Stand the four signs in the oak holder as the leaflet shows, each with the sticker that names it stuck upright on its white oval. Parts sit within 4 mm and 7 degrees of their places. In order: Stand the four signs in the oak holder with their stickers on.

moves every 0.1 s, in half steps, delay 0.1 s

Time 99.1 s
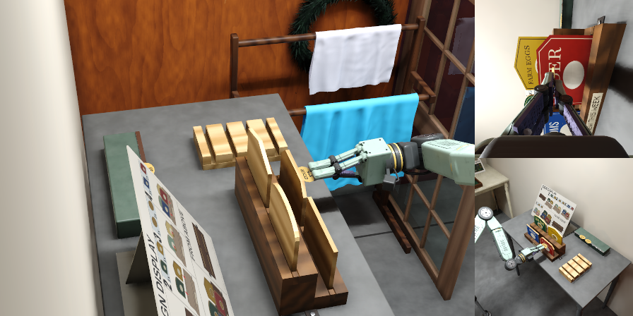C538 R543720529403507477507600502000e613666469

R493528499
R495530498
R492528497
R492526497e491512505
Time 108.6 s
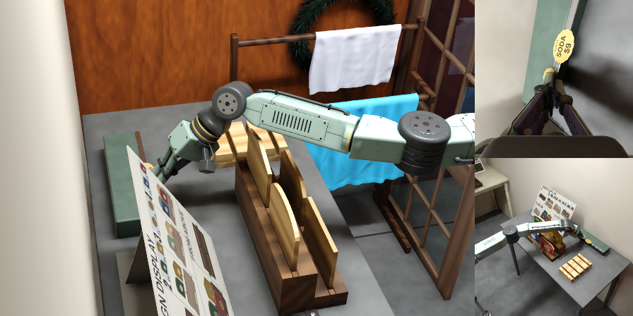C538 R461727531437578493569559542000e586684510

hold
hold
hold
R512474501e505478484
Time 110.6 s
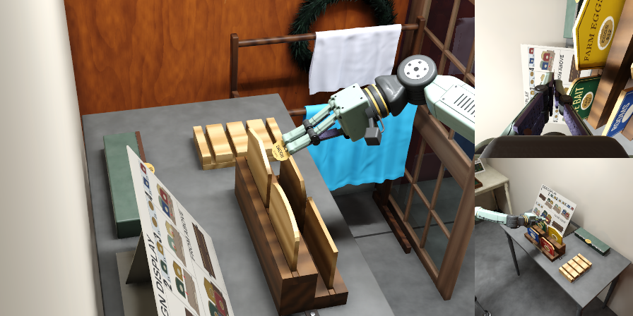C538 R533684500411540479538592514000e650667448

R598576449486502521500
R585586456489502522500
R570590461490502523500
R547592473493500526500e588638508
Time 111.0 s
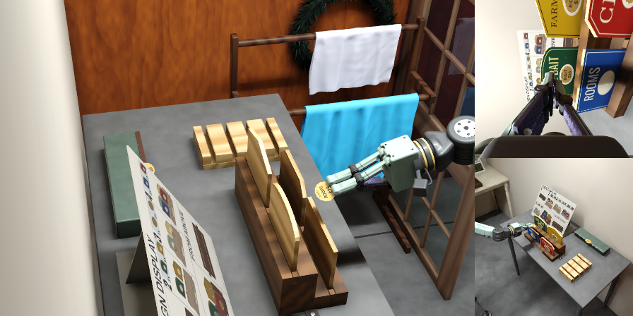C538 R551701490405523477522597506000e674689442

R530592484493498526500e565620516
R512574496495500521500e531572516
R504554498496500513500e511532508
R500528500e501508502
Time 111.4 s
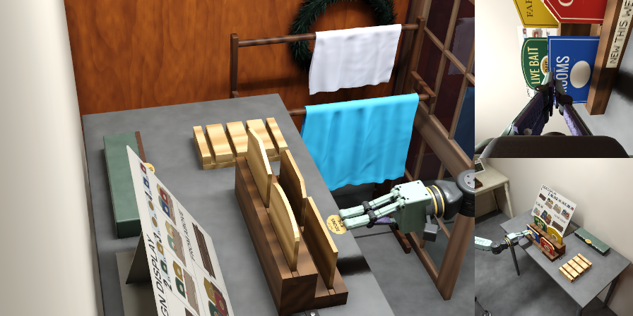C538 R555716488403508476508600502000e683706445

R499510498e497498499
Re497496499
hold
R498500501
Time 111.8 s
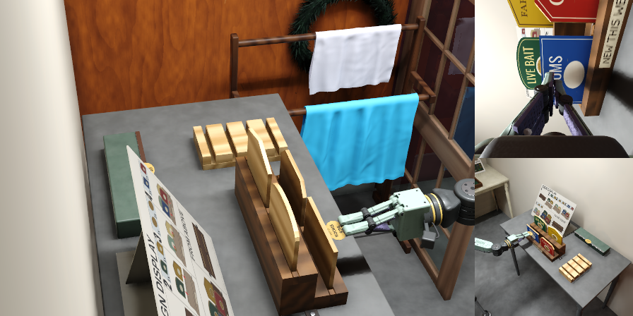C538 R555718488403507476507600502000e683707445

R496504500
R490508498
R490516498
R492524497
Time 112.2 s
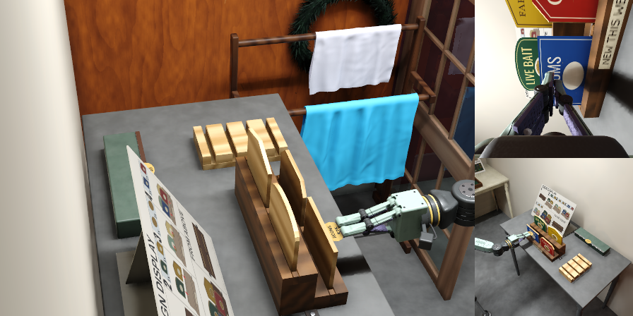C538 R553720488403507476507600502000e682708445

R494528497
R492528497
R490526498
R490526498
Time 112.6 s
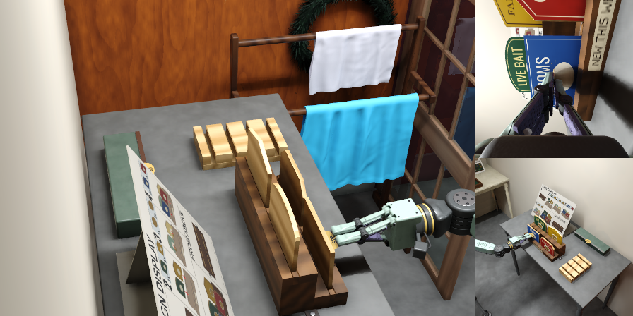C538 R551726488403507476507600502000e681713446

R487522498
R485522497500502500500
R485516497
R485510497
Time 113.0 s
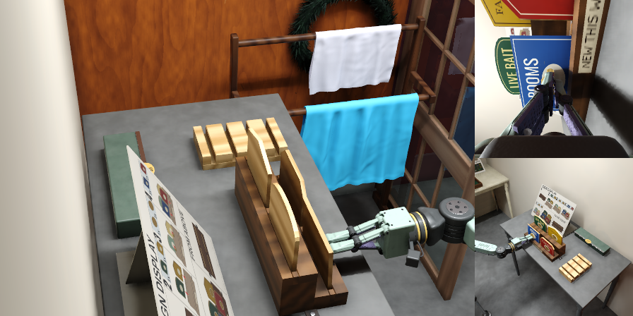C538 R549730487403507477507600502000e680716447

R484504495
R485502497
R489500497
hold
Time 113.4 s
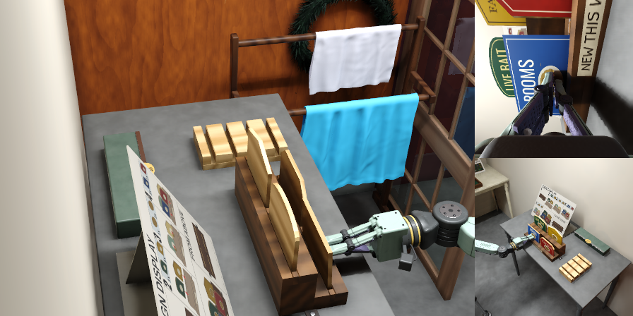C538 R546731486403507477507600502000e678716447

R497500499
hold
hold
R503500501
R508500503
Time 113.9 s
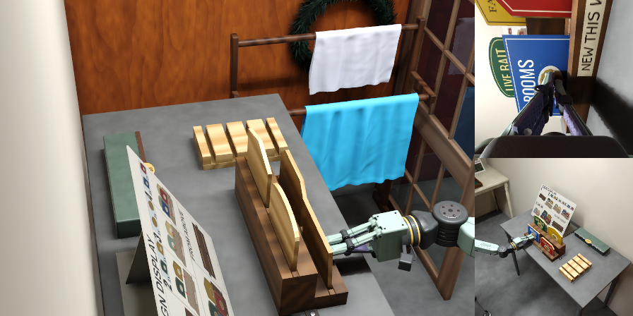C538 R546731486403507477507600502000e678716447

R508500503
hold
hold
hold
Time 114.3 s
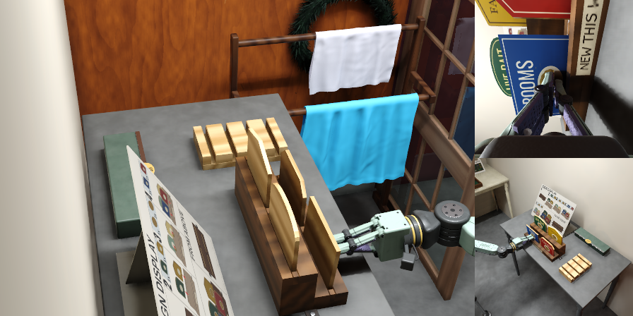C538 R547731487403507477507600502000e679716447

R500500500500500500510
R500500500500500500507
hold
hold
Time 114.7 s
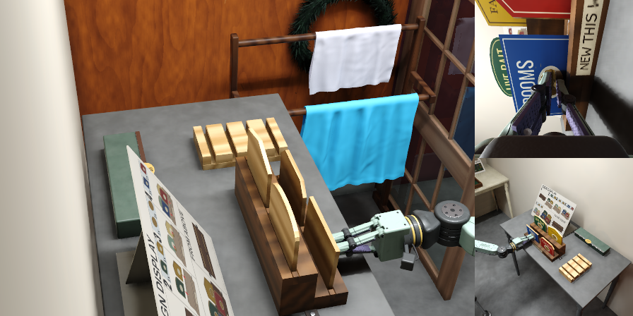C538 R547731487403507477507600502015e679716447

R503498501501500493500
R504496500504500478500
R504492500509500466500
R503488501509500461500
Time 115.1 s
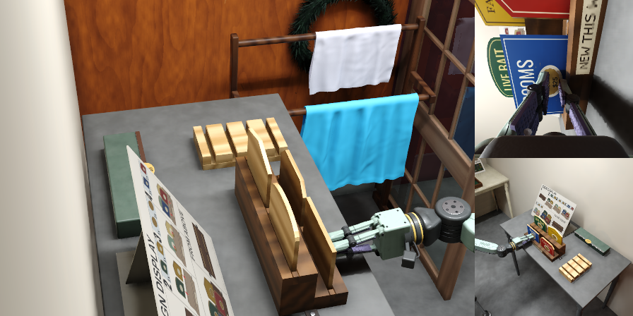C538 R548730486404517477517599504015e676705444

R500484500509500461500
R496480502509500461500
R496474509508500469500e462384504
R495468525504500482500
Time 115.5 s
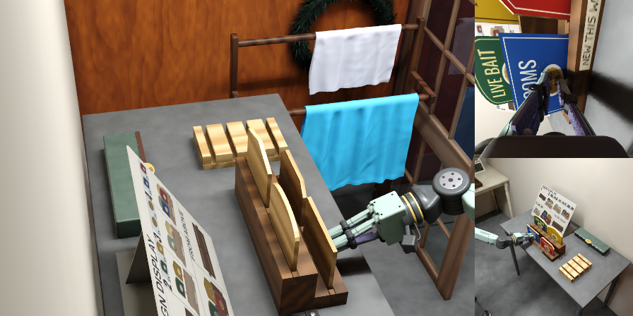C538 R547727487412544479542590510013e668681443

R501460540503500489500
R511454551505500484500
R525452552505498475527
R538452552508500467500
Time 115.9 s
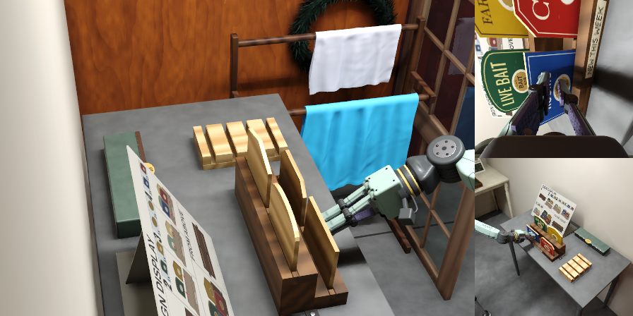C538 R548719494417552481551585513013e663671444

R546458546508500467500e491444518
R541468535506500477500e497482506
R526482520502500487500e498498501
R511492508
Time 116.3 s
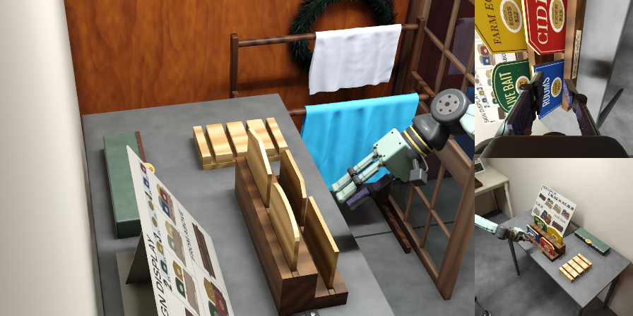C538 R557710504430570483568572516040e661658448

hold
hold
hold
hold
